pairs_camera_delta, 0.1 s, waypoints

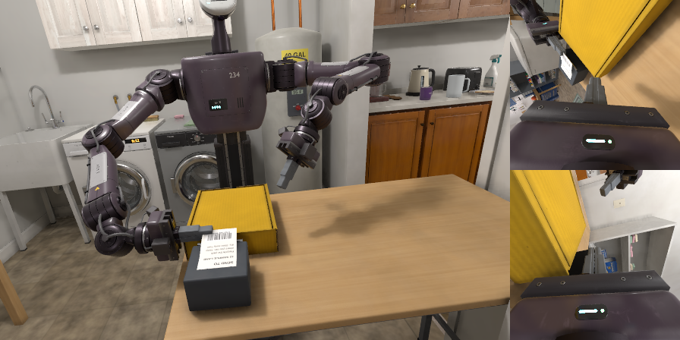R -107 140 643, 100 -9 1, -8 -88 -47, 0. L 71 34 725, -45 88 -17, 70 46 55, 0. Base. Camera 436, -8 -93 -35

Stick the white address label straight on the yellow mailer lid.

R: position x=+0 y=-2 z=+0 rotation rx=+0.8 ry=-0.1 rz=+0.0 | L: position x=-1 y=-1 z=+0 rotation rx=-0.4 ry=+0.4 rz=+0.4 grip=+1 | base forward=+0 left=+0 turn_left=+0.0
